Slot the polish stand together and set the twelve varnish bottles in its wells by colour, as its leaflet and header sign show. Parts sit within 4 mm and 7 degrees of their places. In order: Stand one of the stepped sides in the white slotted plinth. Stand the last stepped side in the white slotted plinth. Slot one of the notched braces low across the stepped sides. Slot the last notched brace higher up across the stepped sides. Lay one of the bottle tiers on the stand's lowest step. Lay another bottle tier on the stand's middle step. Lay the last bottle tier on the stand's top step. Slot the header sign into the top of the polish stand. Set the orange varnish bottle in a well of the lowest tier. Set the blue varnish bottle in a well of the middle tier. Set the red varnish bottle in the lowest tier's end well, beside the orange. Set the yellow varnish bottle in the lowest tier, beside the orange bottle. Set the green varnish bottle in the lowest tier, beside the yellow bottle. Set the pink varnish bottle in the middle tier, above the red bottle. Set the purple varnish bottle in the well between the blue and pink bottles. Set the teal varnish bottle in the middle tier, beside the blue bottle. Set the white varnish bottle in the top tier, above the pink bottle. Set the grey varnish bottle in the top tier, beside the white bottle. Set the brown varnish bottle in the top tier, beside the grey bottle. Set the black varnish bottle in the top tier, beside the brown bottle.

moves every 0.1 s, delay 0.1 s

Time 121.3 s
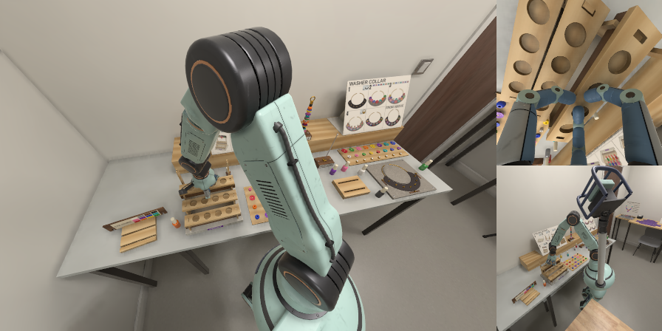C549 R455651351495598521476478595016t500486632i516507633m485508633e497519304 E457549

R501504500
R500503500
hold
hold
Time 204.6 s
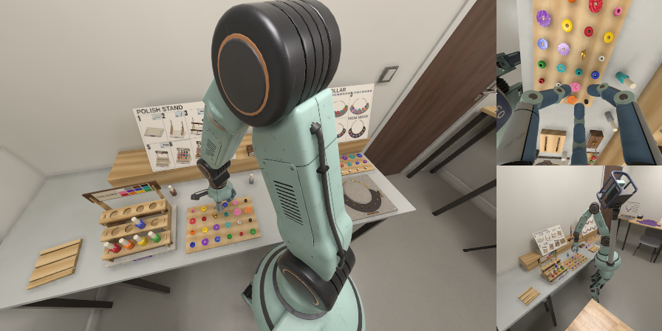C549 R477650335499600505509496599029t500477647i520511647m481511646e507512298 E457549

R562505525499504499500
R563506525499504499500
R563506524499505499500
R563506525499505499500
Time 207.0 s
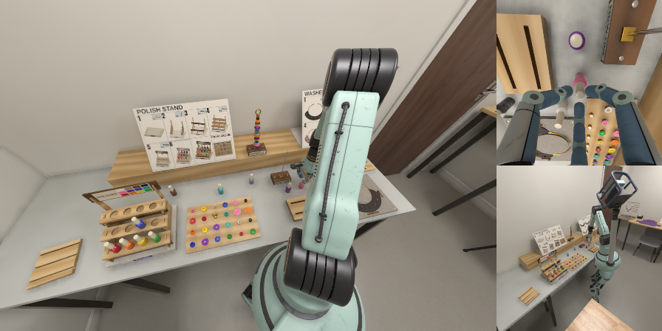C549 R571667375501600500528500596021t500481646i516509645m484509645e550529332 E457549

R500510500t500501500i499500500m501500500
Rt500505498i493496497m507496497
Rt500500501i500500501m501499500
Rt500503501i498499501m502499501
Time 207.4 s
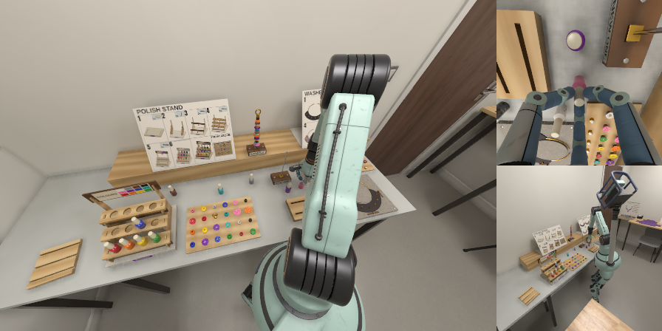C549 R571670375501600500528500596014t500485645i513507645m487508645e551532335 E457549

Rt500501500i499500500m501499500
Rt500504497i494497496m506496496
Rt500507496i490494494m510494494
Rt500507496
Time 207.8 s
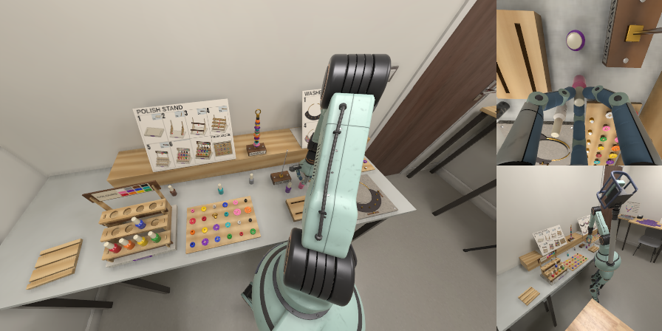C549 R571670375501600500528500596013t500485646i512507645m487507645e551532335 E457549

hold
Ri492495496
hold
hold
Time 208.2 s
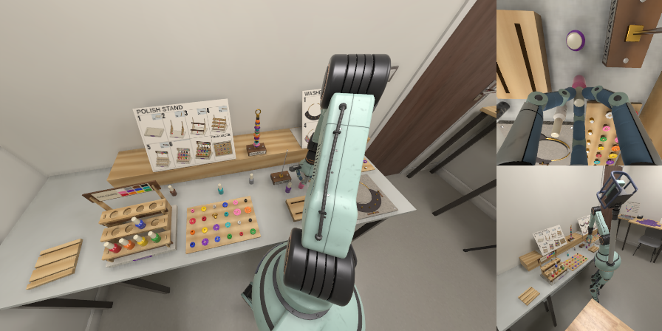C549 R571670375501600500528500596012t500486645i512507645m488507645e551532335 E457549

R500490500
R499478499
R493465494
R485457490500499500500
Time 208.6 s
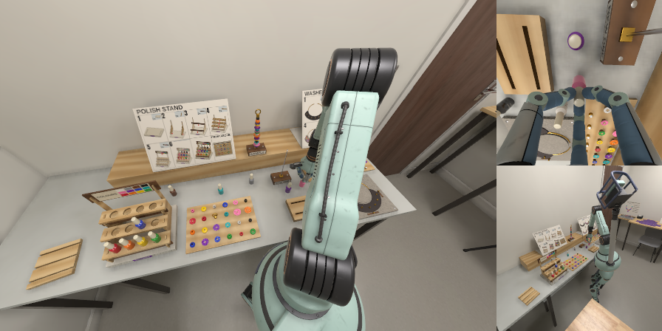C549 R571664375501600500528500596012t500486645i512507645m488507645e550529332 E457549

R473455483500498500500
R461460477
R451468474499498501500
R447476474499498501500
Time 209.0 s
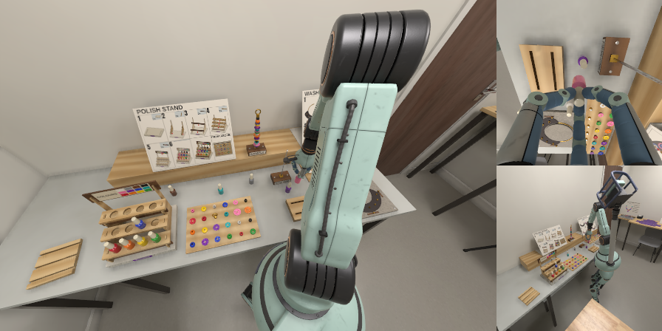C549 R557646367501600501526499596012t500486645i512507645m488507645e540516316 E457549

R443481475499498501500
R442484476499498501500
R441486477499498501500
R440487478500498501500
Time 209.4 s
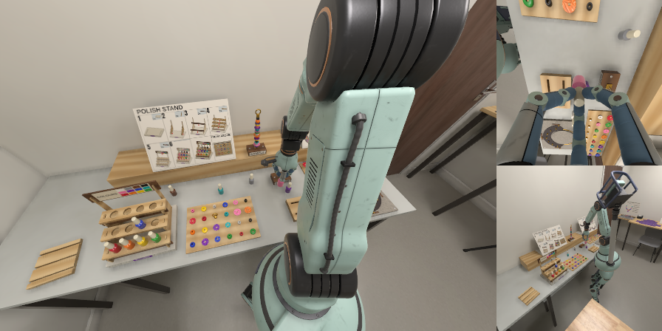C549 R533637356501600500523499597012t500486645i512507645m488507645e530509301 E457549

R439488479500497501500
R439489479499497501500
R438489480499498501500
R438489481499498502500
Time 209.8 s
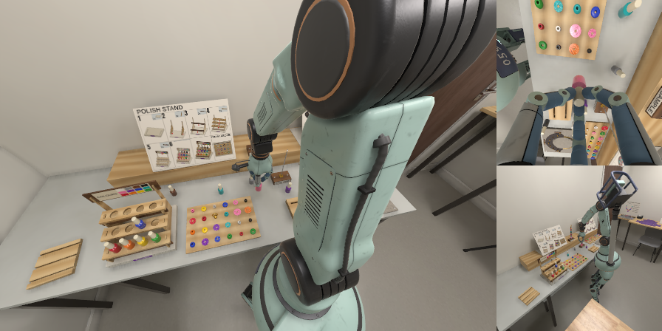C549 R507632347502600501520499598012t500486645i512507645m488507645e524506290 E457549

R437489481499497502500
R438490482499497502500
R437491483499497501500
R437491483499497501500
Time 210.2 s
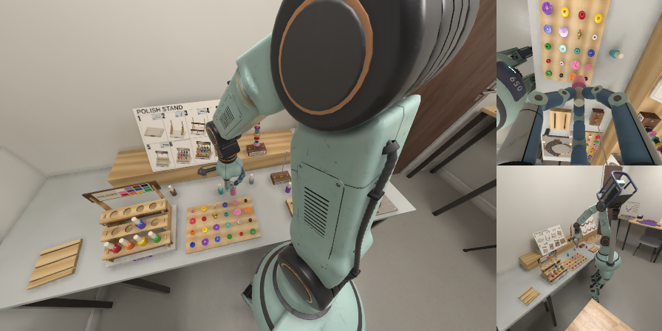C549 R481627339501600501516499599012t500486645i512507645m488507645e520506287 E457549

R436491483
R436492483499498502500
R436493483499497502500
R437493483499497501500
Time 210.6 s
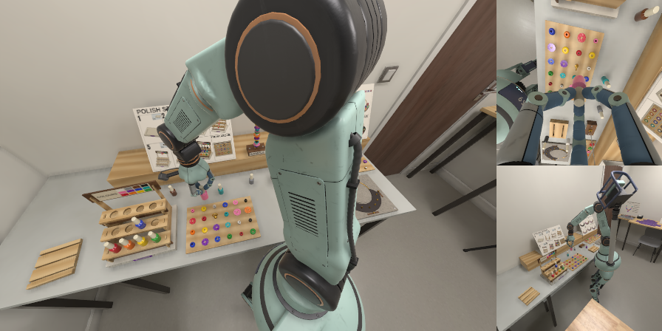C549 R454624332501600500512500599012t500486645i512507645m488507645e511509289 E457549

R436493483500497501500
R436494483500497501500
R436496482
R436498482499498501500
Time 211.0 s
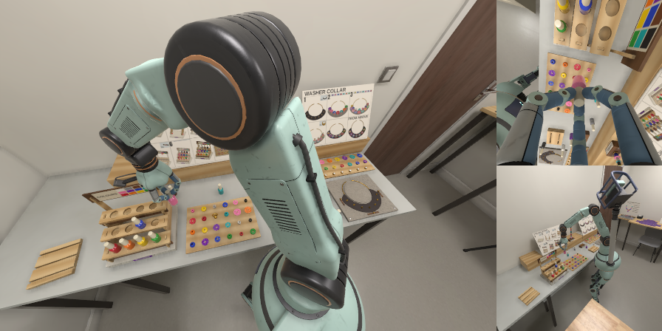C549 R427621325501600501508499600012t500486645i512507645m488507645e497514291 E457549

R437499483499497501500
R437501482
R437505481500498501500
R438510480500498501500
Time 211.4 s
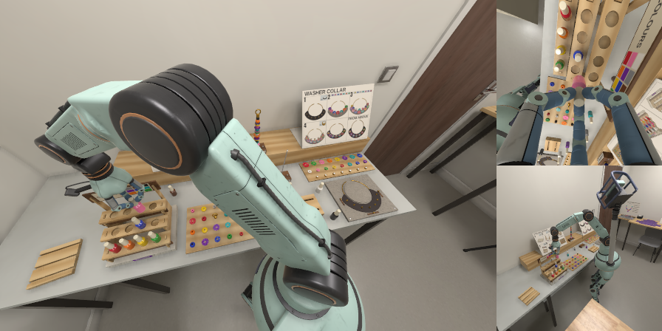C549 R400620317501600500505500600012t500486645i512507645m488507645e479525292 E457549

R441519480500498501500
R446527481
R459536486500499501500
R474540490500499501500
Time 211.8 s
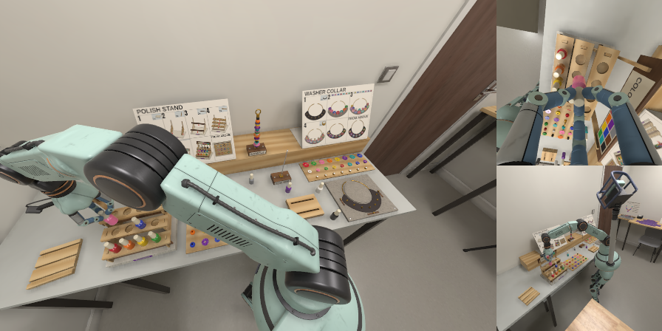C549 R376629309502600500503500600012t500486645i512506645m488507645e460544290 E457549

R487534495
R496524498
R500512500
hold
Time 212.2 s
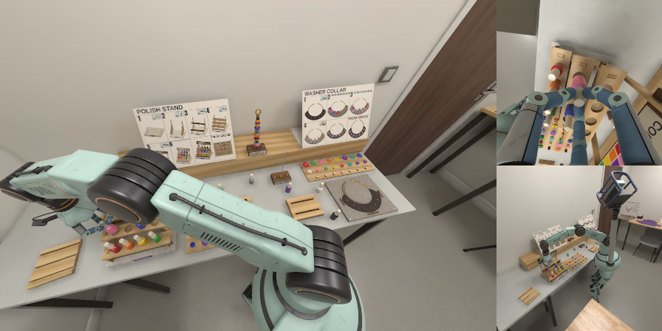C549 R372642307501600500502500600012t500486645i512506645m488507645e453556289 E457549

R500500501500499501500
hold
R500500500
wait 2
R499502499
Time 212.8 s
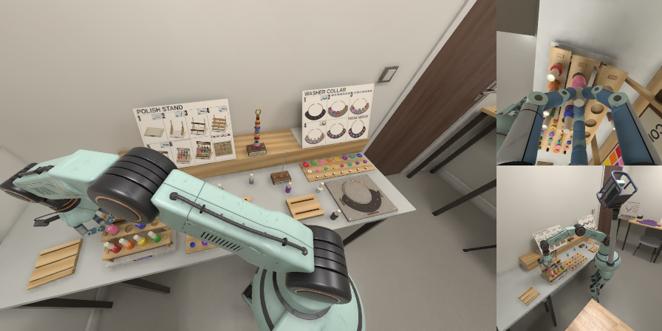C549 R372642307500600500501500600012t500486645i512506645m488507645e453555289 E457549

R499505499
R499507500
R499507500
R500507500
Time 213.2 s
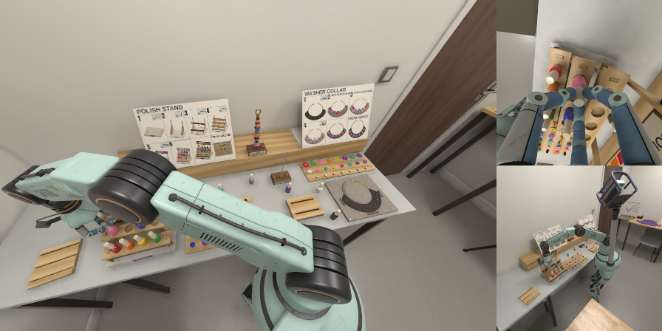C549 R371645307501600500501500600012t500486645i512506645m488507645e453556289 E457549

R500506500
R500504500t500505498i491496495m509494495
hold
hold
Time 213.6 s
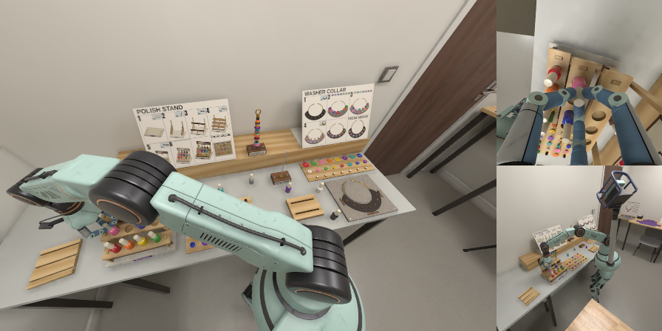C549 R371647307500600500501500600012t500486645i512507645m488507645e452557289 E457549

Rt500504498i494497497m507496496
Rt500502499i498499499m502499499
Rt500499500i501501500m499501500
Rt500497500i502501500m498502500
Rm498501500
